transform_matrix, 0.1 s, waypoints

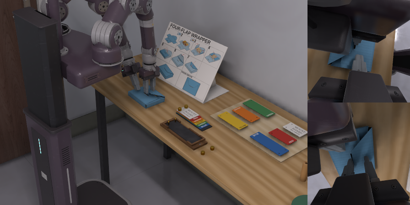R 405 -62 46, -1 -1 -100, 99 -12 -1, 30. L 377 -2 40, -5 -53 -85, -99 10 0, 0. Base. Camera -1046 -1660 1312, 58 62 -53, 73 -68 0
right matrix: 0.117 0.993 -0.011 0.405 0.993 -0.117 -0.008 -0.062 -0.009 -0.010 -1.000 0.046; gripper: 0.030
left matrix: -0.088 -0.995 -0.055 0.377 -0.843 0.103 -0.527 -0.002 0.530 0.000 -0.848 0.040; gripper: 0.000
base: 0.000 0.000 0.000

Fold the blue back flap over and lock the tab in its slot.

right matrix: 0.118 0.993 -0.017 0.406 0.993 -0.118 -0.007 -0.062 -0.009 -0.016 -1.000 0.046
left matrix: -0.086 -0.995 -0.057 0.376 -0.847 0.103 -0.522 -0.003 0.525 0.004 -0.851 0.036
base: 0.000 0.001 0.001
